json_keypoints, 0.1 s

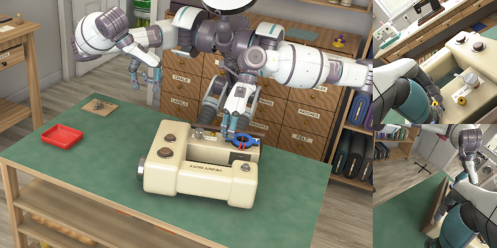R 690 -91 212, 0 0 -100, -27 96 0, 26, tips 21 26 153, 22 90 154, 9 54 93. L 699 234 137, 1 -1 -100, -99 -15 -1, 6, tips 22 -43 153, 34 -68 155, 9 -70 154. Base. Camera 1873 538 874, -80 -31 -52, -41 91 8
{"right": {"points": [689.6, -91.2, 332.0, 696.3, -113.6, 212.0, 683.9, -69.3, 211.9], "thumb": [21.4, 25.9, 152.9], "index": [22.1, 90.3, 154.4], "middle": [8.6, 54.3, 93.0]}, "left": {"points": [697.2, 235.6, 257.1, 685.7, 232.5, 137.0, 711.5, 236.3, 137.2], "thumb": [22.3, -42.6, 152.9], "index": [33.9, -68.4, 154.8], "middle": [8.9, -69.9, 153.8]}, "base": [0.0, 0.0, 0.000]}

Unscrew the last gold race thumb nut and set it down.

{"right": {"points": [689.8, -90.7, 332.4, 696.5, -113.2, 212.5, 684.0, -68.5, 212.4], "thumb": [21.4, 25.7, 152.9], "index": [21.8, 89.6, 154.5], "middle": [8.5, 54.3, 93.8]}, "left": {"points": [698.2, 234.2, 257.1, 691.5, 230.0, 136.9, 707.8, 241.6, 137.3], "thumb": [23.1, -58.0, 148.1], "index": [31.6, -59.1, 151.3], "middle": [8.4, -63.1, 150.8]}, "base": [-0.1, 0.0, 0.000]}
